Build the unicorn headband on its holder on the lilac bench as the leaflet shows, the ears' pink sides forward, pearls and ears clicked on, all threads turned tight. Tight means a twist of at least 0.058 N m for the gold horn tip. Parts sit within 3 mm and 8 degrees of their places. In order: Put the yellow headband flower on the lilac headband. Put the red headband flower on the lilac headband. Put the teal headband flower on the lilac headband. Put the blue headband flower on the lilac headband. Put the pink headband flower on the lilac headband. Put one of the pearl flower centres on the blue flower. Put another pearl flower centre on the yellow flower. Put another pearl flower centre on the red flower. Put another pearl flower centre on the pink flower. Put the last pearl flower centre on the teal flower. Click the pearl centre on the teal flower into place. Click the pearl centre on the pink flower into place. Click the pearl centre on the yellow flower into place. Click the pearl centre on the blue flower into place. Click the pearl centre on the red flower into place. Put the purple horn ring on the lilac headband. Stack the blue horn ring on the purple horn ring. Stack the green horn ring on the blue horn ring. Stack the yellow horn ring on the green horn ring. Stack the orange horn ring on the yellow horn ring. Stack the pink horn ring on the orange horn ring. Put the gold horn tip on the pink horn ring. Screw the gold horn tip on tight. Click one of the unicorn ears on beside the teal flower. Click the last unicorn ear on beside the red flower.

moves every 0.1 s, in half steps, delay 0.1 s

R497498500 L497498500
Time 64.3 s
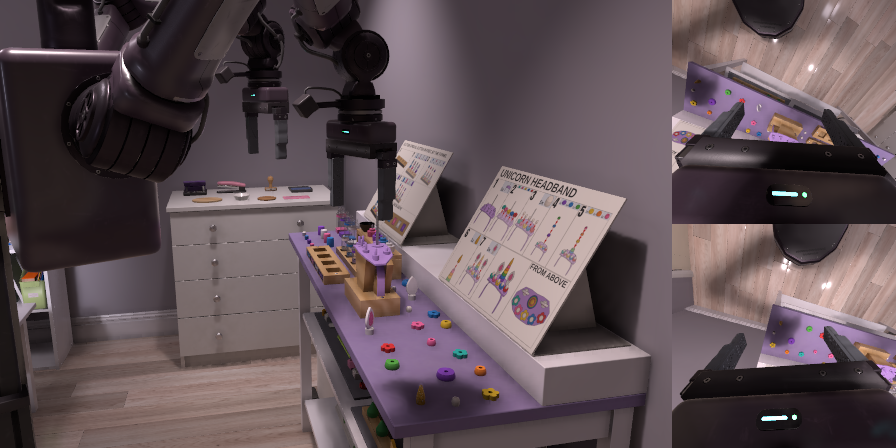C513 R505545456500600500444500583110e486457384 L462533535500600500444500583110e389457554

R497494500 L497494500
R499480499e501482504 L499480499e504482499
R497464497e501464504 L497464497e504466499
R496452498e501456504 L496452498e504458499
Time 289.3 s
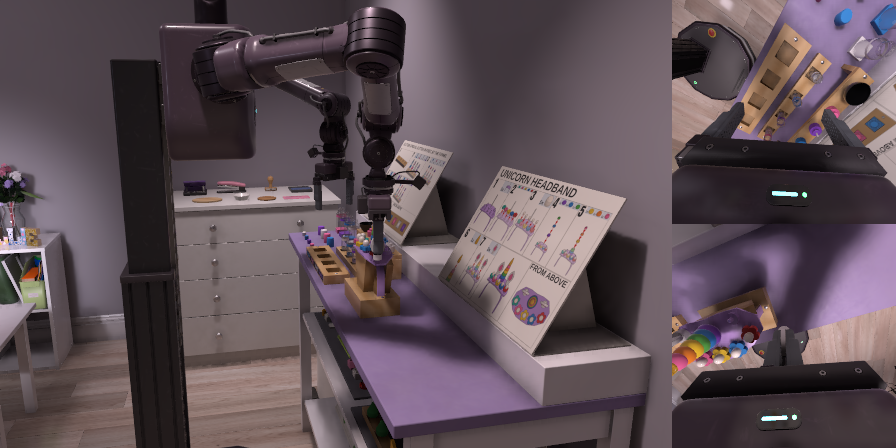C513 R519587553500600500505500400005e511483489 L494586667500600500575500567110e438486705

R509476524500442500500
R509476524500442500500
R506474524500442500500
R506476524500442500500
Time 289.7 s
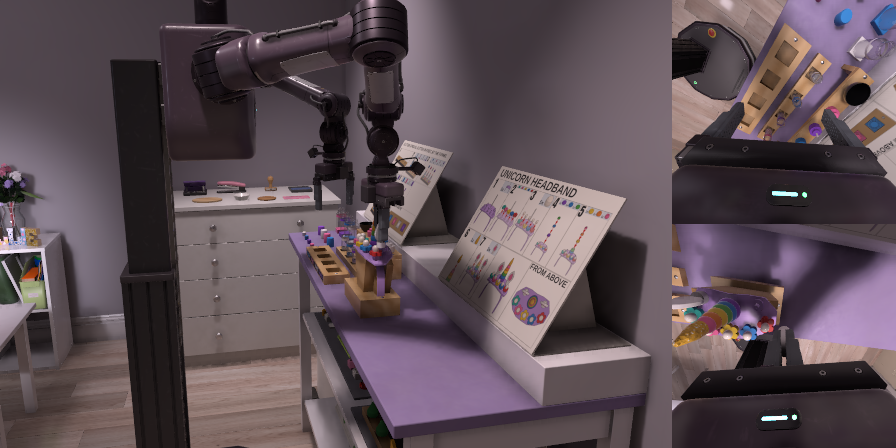C513 R521582559500600500548500412005e513478494 L494586667500600500575500567110e438486705

R509476524500442500500e504474529
R507476526501442501500e503474530
R507474526501442499500e500474527
R507476523501442499500
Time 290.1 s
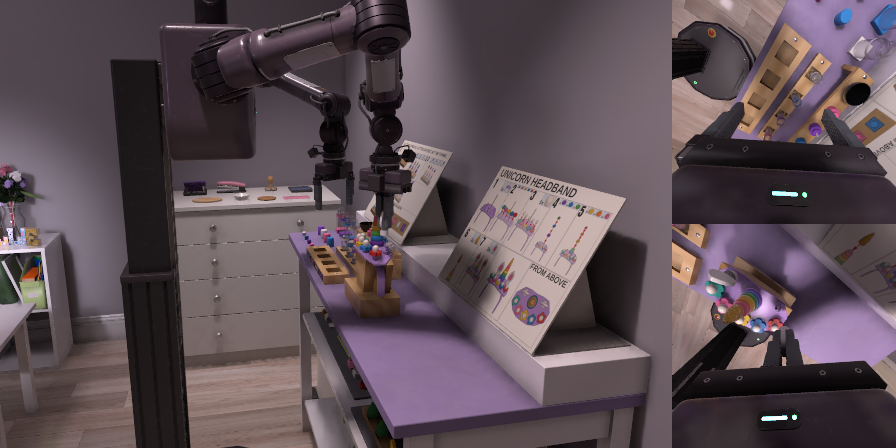C513 R523577565500600500582500442005e514473500 L494586667500600500575500567110e438486705

R506486519500442500500
R504496516500442500500
R501512507500444500500
R499526501500446500500
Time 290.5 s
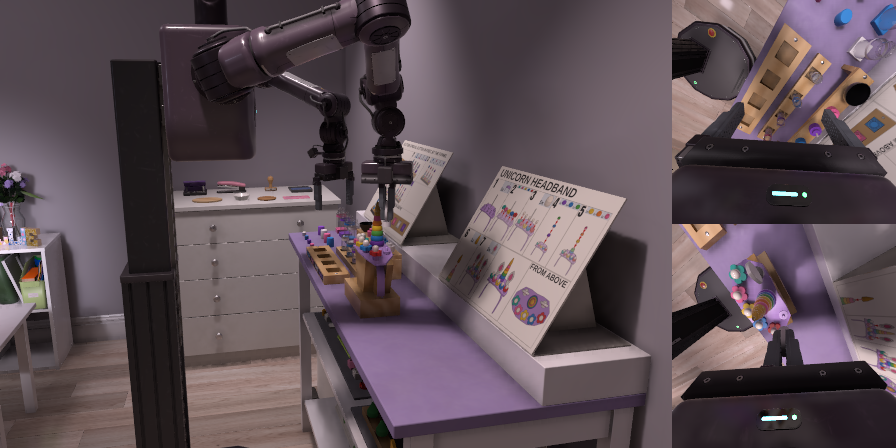C513 R525574570500600500599500484005e514469505 L494586667500600500575500567110e438487705

R497528497500456500500
R499520499501468499500
R499508496500482500500
hold
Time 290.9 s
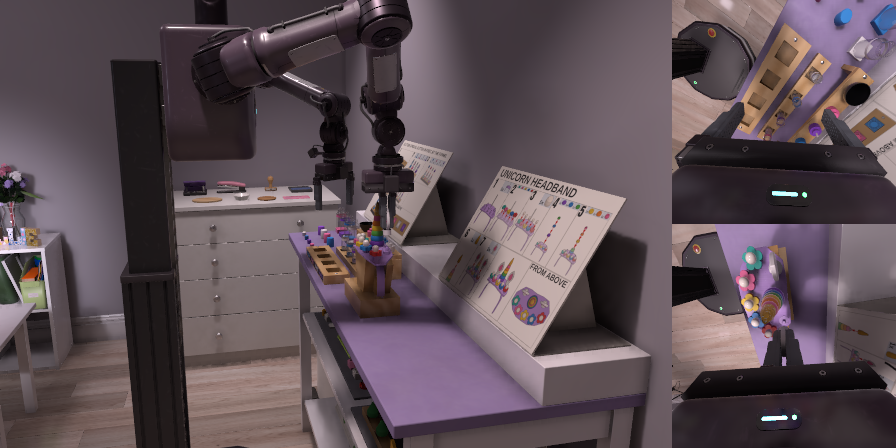C513 R525579571500600500598500518005e515470508 L494586667500600500575500567110e438487705

R499498499
hold
R499500499
R499508499
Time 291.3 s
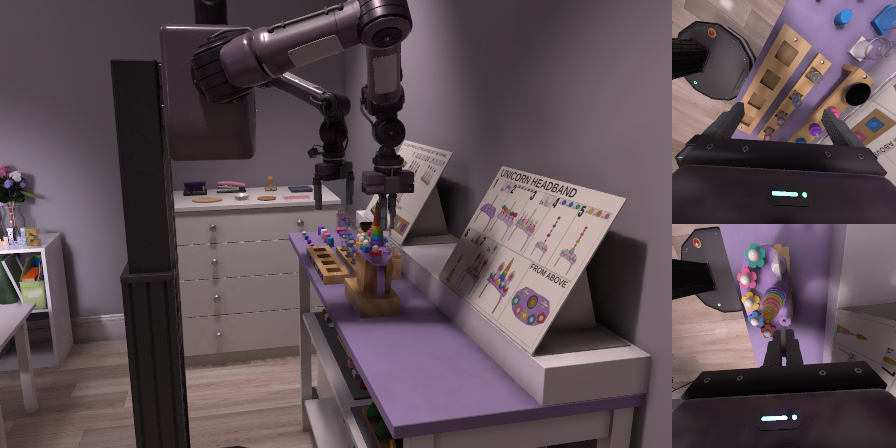C513 R525579571500600500598500520005e515470508 L494586667500600500575500567110e438487705

R497516500
R497518503
R499518501
R499518499
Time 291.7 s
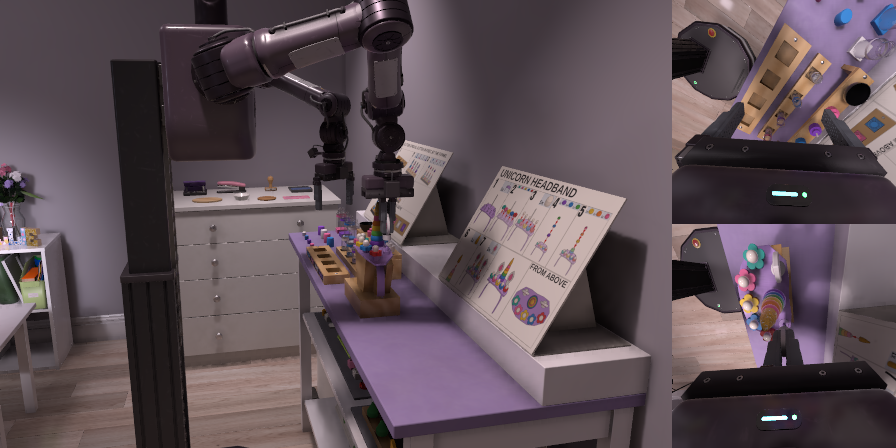C513 R525582571500600500598500520005e516472510 L494586667500600500575500567110e438487705

R499516499
R497514497
R497514497
R499510499
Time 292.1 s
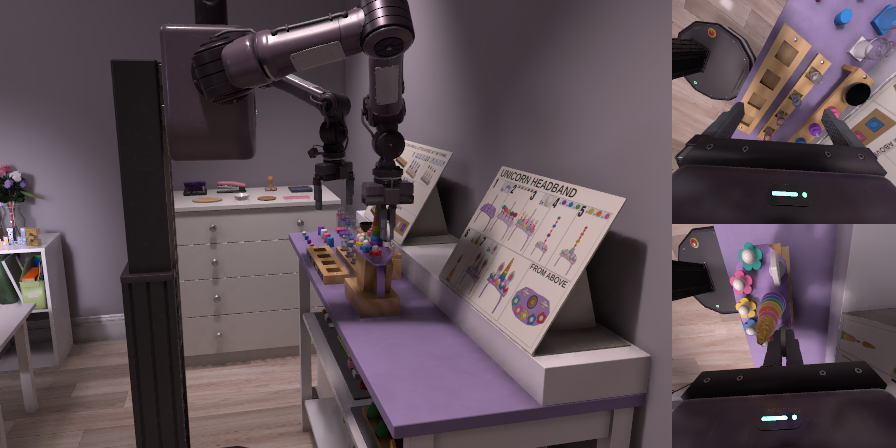C513 R525586571500600499598500520005e517474511 L494586667500600500575500567110e438487705

R499508499
R499510499
R497512497
R497516497
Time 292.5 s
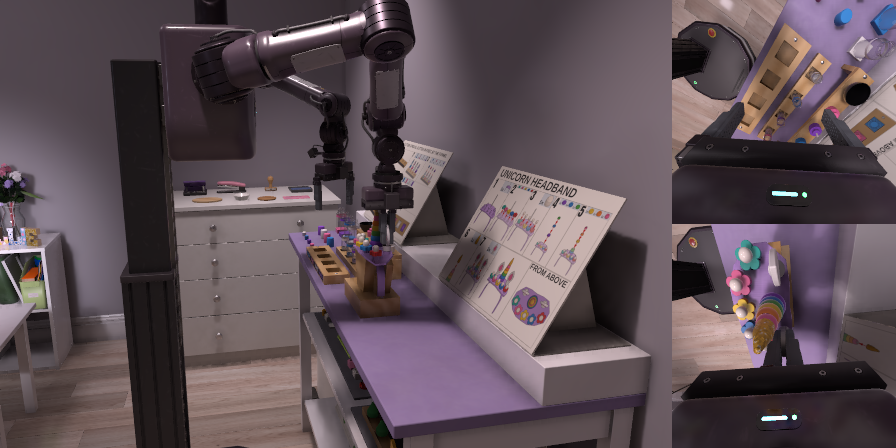C513 R525588572500600499598500520005e517476512 L494586667500600500575500567110e438487705

R497522497
R497530497501500501500e504514510
R497534497
R497534497
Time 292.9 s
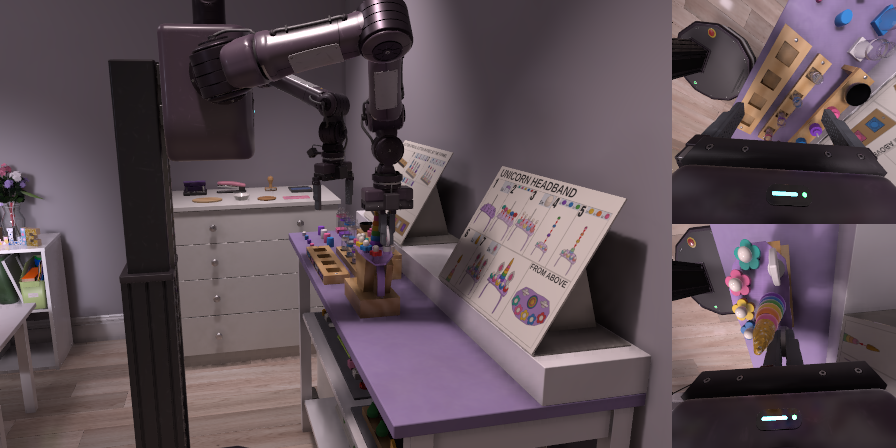C513 R525589571501600500598500520005e517476512 L494586667500600500575500567110e439486705

R497534497
hold
hold
R497522497
R497514497
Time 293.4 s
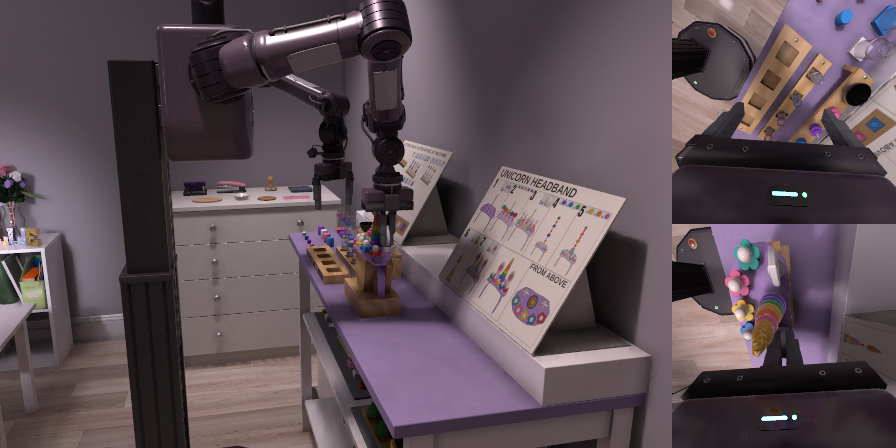C513 R525589572500600500598500520005e517476512 L494586667500600500575500567110e439487705

R497506497
R497500497
R497498497
R497498497499500499511
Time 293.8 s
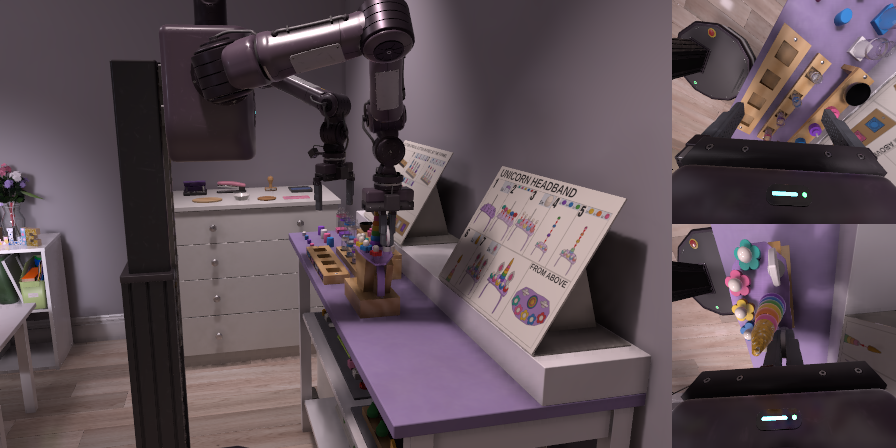C513 R525589571500600500598500520005e517476512 L494587668500600500575500567110e438487705

hold
R497498497
hold
hold
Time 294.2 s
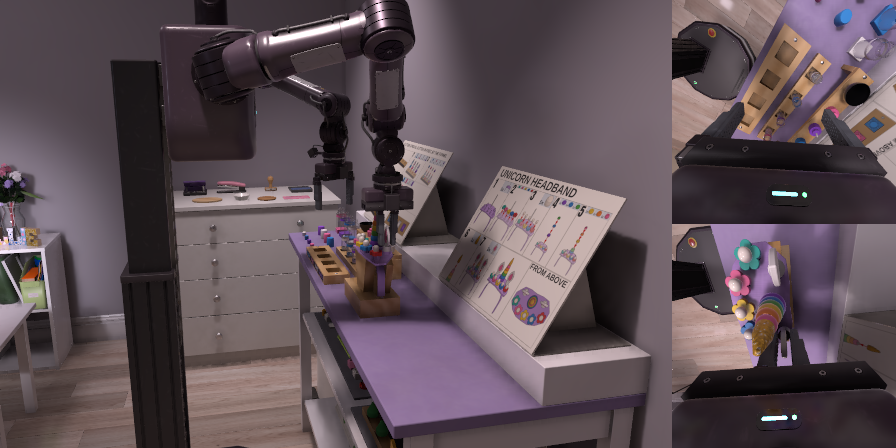C513 R525589572500600500598500520016e517475512 L494586668500600500575500567110e438487705

hold
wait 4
R497476497
R497450497
R499434496
